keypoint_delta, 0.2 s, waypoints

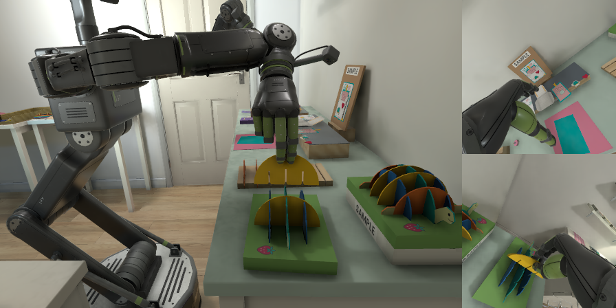R 87 162 449, -1 100 -7, -15 -7 -99, 0, tips 15 42 124, 23 54 125, 6 54 125, -10 42 56, -22 41 51. L 117 26 1013, 0 100 0, -100 0 7, 96, tips 15 12 123, 21 -106 124, 4 -106 125, -13 -107 122, -28 -104 102. Camera 312, -2 33 95, 100 7 0

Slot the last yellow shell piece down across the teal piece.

R499511500501500503502501503t501515494i498492497m500492496r499500501l500500500
